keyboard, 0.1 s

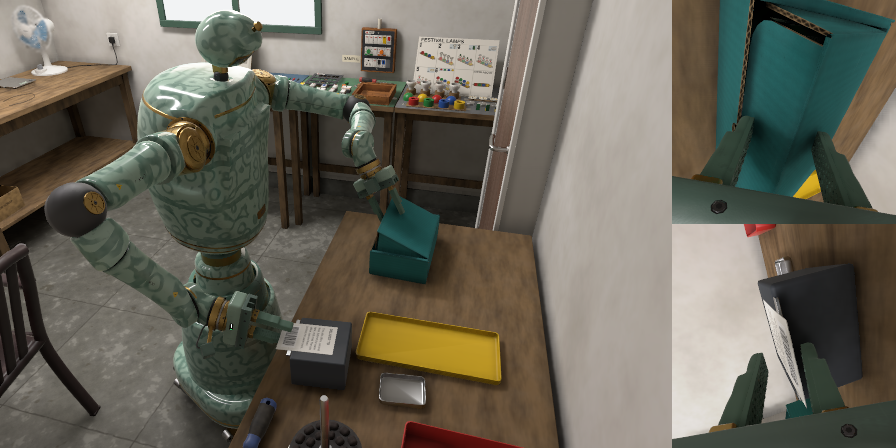R -107 711 712, 96 24 -15, -24 97 3, 30. L 149 680 1134, 44 82 -36, 81 -54 -25, 52. Base. Camera 794, 0 53 85, 100 0 0

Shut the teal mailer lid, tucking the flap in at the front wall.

L> a1 f1 i1 j3 x1
